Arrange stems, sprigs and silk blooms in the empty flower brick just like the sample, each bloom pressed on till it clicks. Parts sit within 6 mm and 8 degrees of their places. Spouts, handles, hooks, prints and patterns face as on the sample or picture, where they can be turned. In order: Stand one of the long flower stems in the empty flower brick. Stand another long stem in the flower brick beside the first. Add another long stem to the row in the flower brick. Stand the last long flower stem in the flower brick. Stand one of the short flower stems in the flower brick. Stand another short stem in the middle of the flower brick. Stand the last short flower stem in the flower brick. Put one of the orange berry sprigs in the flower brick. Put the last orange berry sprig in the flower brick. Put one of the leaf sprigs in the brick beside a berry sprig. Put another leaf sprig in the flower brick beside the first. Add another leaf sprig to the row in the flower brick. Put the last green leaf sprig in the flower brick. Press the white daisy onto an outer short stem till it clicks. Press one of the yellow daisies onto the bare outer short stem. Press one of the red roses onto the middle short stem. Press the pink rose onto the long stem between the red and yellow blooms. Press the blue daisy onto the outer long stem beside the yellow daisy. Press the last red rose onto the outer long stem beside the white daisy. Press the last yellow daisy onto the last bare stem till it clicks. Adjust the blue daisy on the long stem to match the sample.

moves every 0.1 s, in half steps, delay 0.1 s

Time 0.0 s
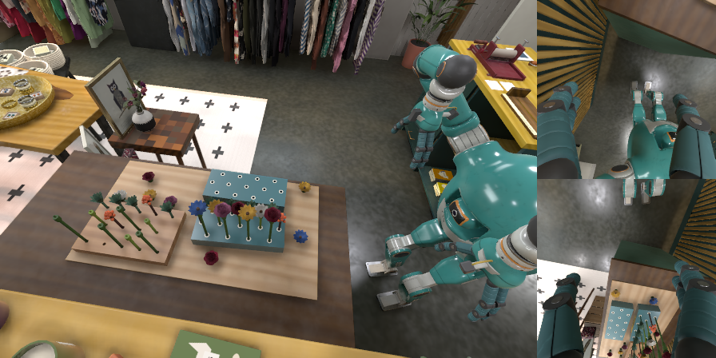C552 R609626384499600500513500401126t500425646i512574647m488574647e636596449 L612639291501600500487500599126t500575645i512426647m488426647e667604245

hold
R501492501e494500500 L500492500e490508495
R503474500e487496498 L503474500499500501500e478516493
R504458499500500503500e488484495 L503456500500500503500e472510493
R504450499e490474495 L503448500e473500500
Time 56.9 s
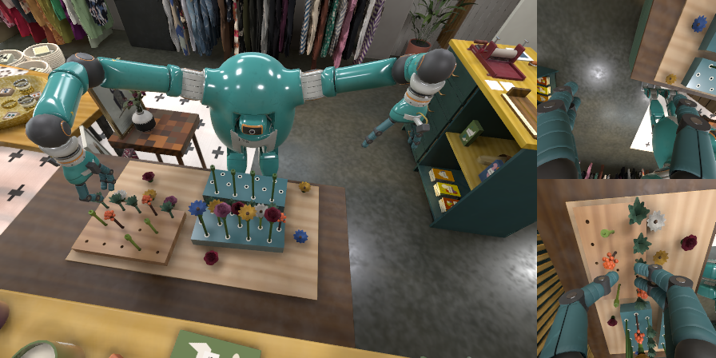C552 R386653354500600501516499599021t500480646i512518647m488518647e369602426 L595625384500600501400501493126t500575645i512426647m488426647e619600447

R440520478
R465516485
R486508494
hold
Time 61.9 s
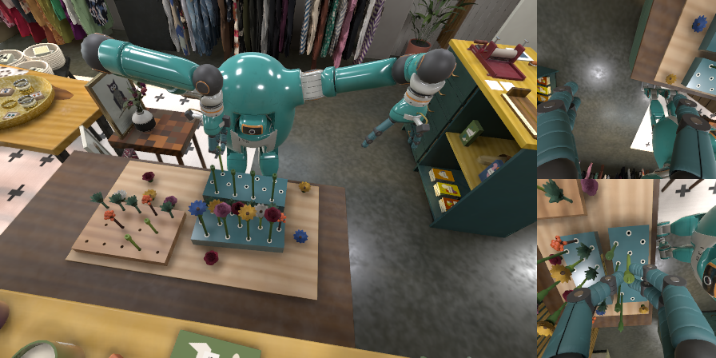C552 R466641389499600500515500599003t500489645i512511646m488509646e396582413 L595625384501600501400501493126t500575645i512426647m488426647e619600447

R607518493
R607518493
R604522490e599500475
R593530489
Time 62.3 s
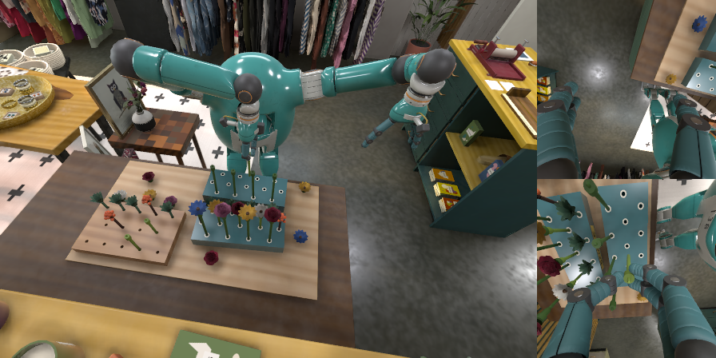C552 R493645387499600500515500599003t500489645i512511646m488509646e418580404 L595625384501600501400501493126t500575645i512426647m488426647e619600447

R578536491
R548536494
R521530497
R506516497
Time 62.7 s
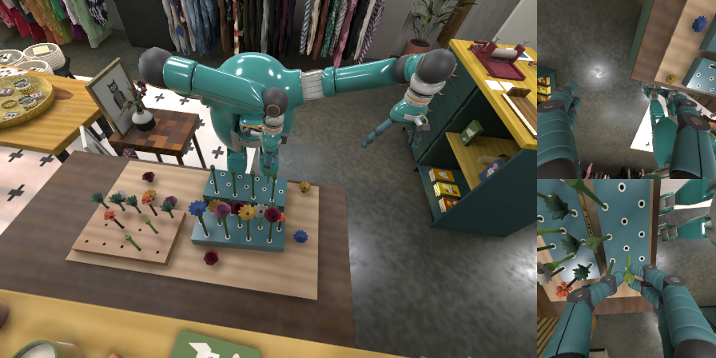C552 R508653386499600500515500599003t500489645i512511646m488509646e435583400 L596625384501600501400501493126t500575645i512426647m488426647e619601447

R500504500
hold
hold
hold
R490510501499500501500
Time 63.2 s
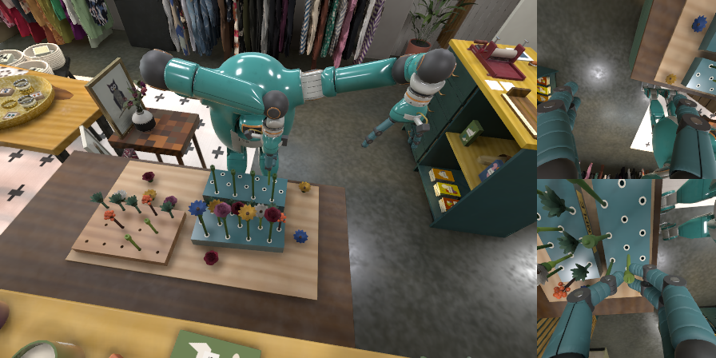C552 R508654386500600500515500599003t500489645i512511646m488509646e435584399 L595625384501600501400501493126t500575645i512426647m488426647e619600447

R482520500498500504500
R482528500498500504500
R490530501
R496526501
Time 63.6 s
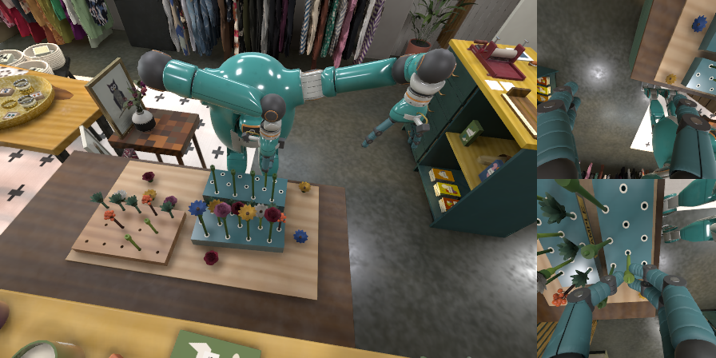C552 R505658386498600499515501599003t500489645i512511646m488509646e434585399 L595625384501600501400501493126t500575645i512426647m488426647e619600447

R500518500i500492497m500496499
R500510500
R500504500
hold
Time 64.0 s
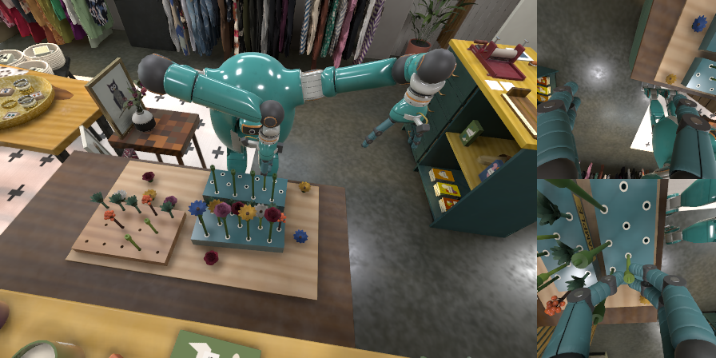C552 R505662386498600499515502599003t500490645i512511646m488509647e434586398 L595625384501600501400501493126t500575645i512426647m488426647e619601447

hold
R500516500
R501530501t500506498i500494498m500496499
R501534501501500499500t500502499i500498499m500499499
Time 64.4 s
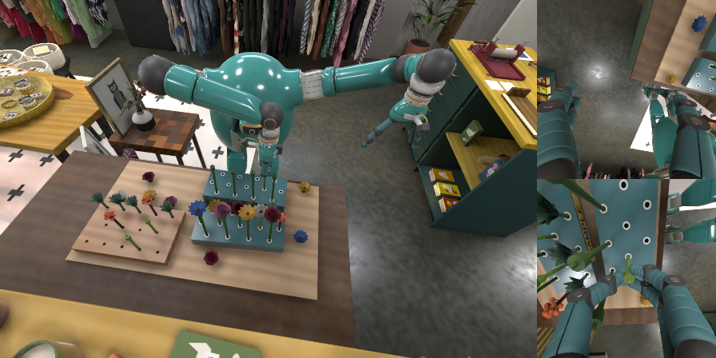C552 R505663386498600499515502599003t500490645i512511646m488509647e434587397 L595625384501600501400501493126t500575645i512426647m488426647e619600447

R500528500t500499500i500501500m500501500
R500520500t500498500i500502500m500502500
R501508501t500497500i500503500m500504500
R500504503t500496500i500504500m500505500
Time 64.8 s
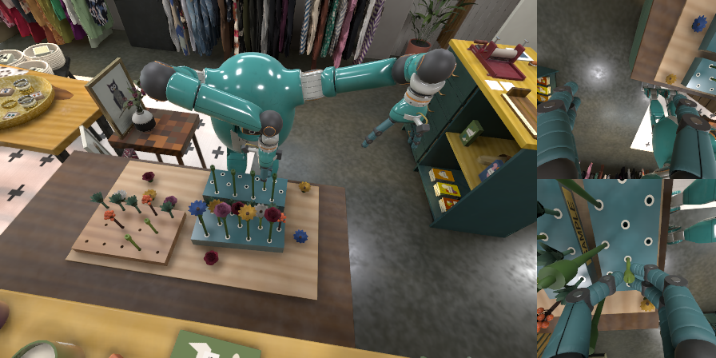C552 R505669386498600500515501599007t500488645i512513647m488510647e435589396 L595625384501600501400501493126t500575645i512426647m488426647e619601447

R500500503t500494500i500507500m500509500
R501482501i500504500m500506500
R500458500i500502500
R494430497e488468522
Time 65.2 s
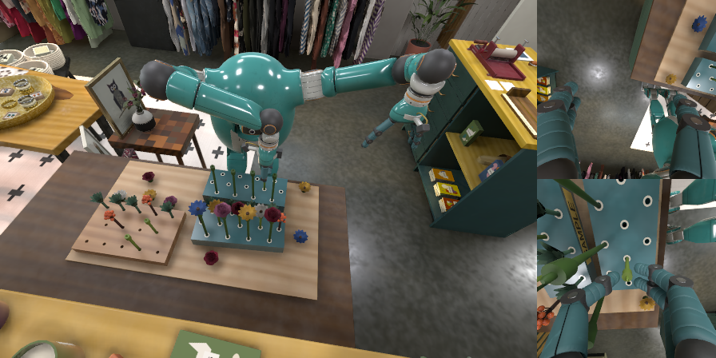C552 R505667386498600499515501599019t500482645i512519647m488518647e435589396 L595625384501600501400501493126t500575645i512426647m488426647e619601447

R488408492t500499500
R471402486
R452412476
R428436465
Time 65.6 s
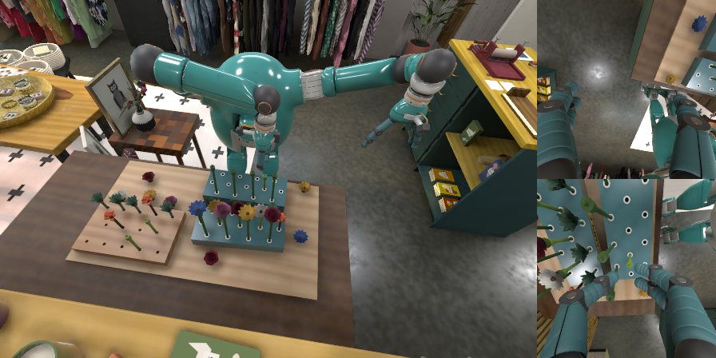C552 R500648384499600499515501599021t500481645i512519647m488519647e430582401 L596625384500600501400500493126t500575645i512426647m488426647e619600447

R414460456
R408484451501500499500
R406498447
R408508443e439520507
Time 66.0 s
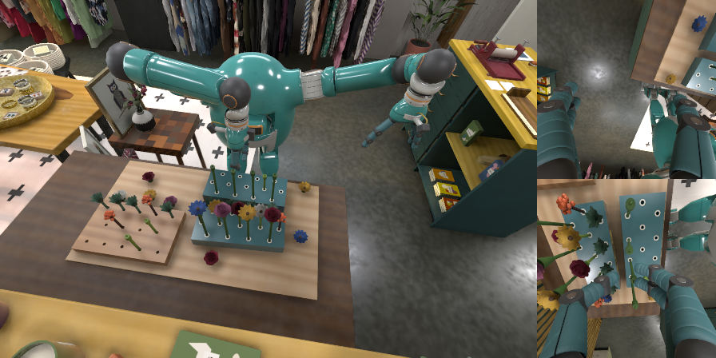C552 R481640374500600500515500599021t500481645i512519647m488519647e415582403 L595625384500600501400500493126t500575645i512426647m488426647e619601447

R411514440e447520507
R411518440e450522507
R411520440
R411518440
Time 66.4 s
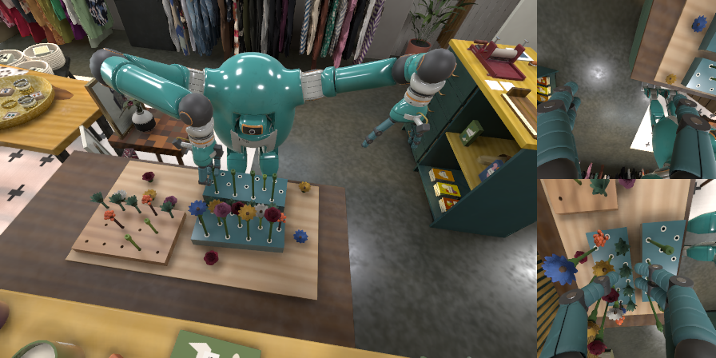C552 R461643361500600500515500599021t500481645i512519647m488519647e402587405 L595625384500600501400500493126t500575645i512426647m488426647e619601447

R410520441
R409520444
R409518444497500500500
R408518446
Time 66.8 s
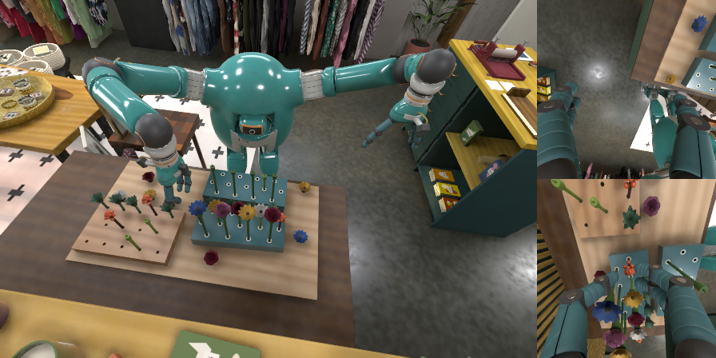C552 R444647350500600500515500599021t500481645i512519647m488519647e394594405 L595625384500600501400501493126t500575645i512426647m488426647e619600447

R409520447
R409522444e490522495
R411522446e499518490
R416522449
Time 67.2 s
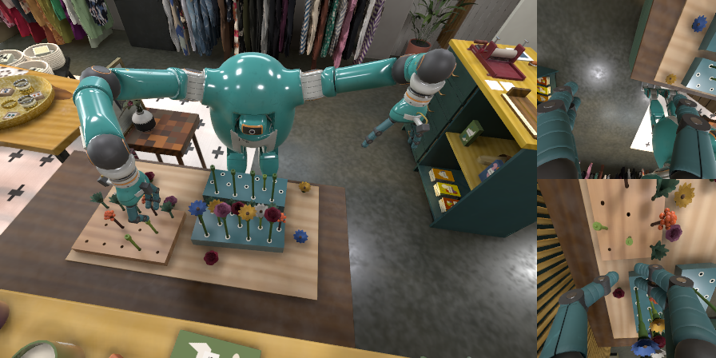C552 R421652336500600500515500599021t500481645i512519647m488519647e390599405 L595625384501600501400501493126t500575645i512426647m488426647e619601447

R426522456
R448520469
R470516481
R488508492
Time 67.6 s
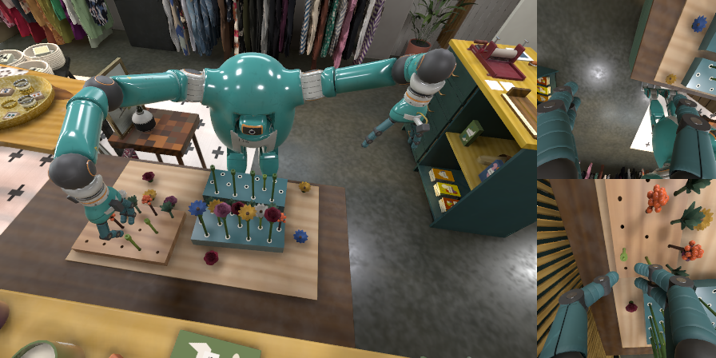C552 R407657328500600500515500599021t500481645i512519647m488519647e391604401 L595625384501600501400501493126t500575645i512426647m488426647e619601447

hold
R500500500
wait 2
R496516498
R492532497
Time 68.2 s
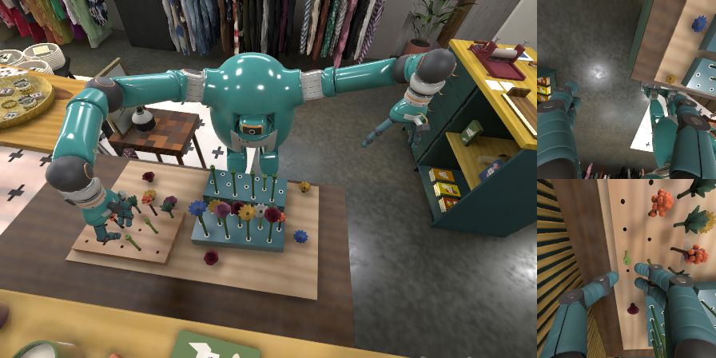C552 R406657327500600499515501599021t500481645i512519647m488519647e391605401 L595625384501600501400501493126t500575645i512426647m488426647e619601447

R492548497501500499500
R496554498t500504500i500496500m500496500
R500548500t500505500i500495500m500495500
R501532501t500505500i500495500m500495500
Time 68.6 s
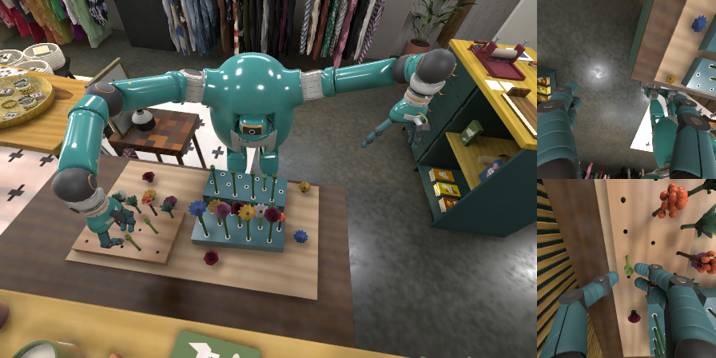C552 R405665327500600500515500599021t500481645i512519647m488519647e389609400 L595625384501600501400501493126t500575645i512426647m488426647e619601447

R500516500t500505500i500495500m500495500
Rt500505500i500495500m500495500
Rt500505500i500495500m500495500
Rt500500499i500495500m500499500
